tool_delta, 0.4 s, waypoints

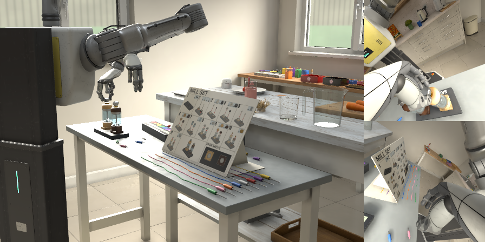R -195 267 1884, 0 100 0, 25 0 -97, 38, tips 14 23 134, 25 78 135, 7 78 135, -11 43 71. L -372 355 2140, 0 100 0, 64 0 77, 22, tips 15 -30 134, 26 -69 135, 7 -69 135, -11 -47 60. Base. Camera 529, 0 22 98, 100 0 0

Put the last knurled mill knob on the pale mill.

R500500500500500500501t500499500i500500500r500501500 L500499500500500500504t500501500i500497500m500497500r500500500 B500500500
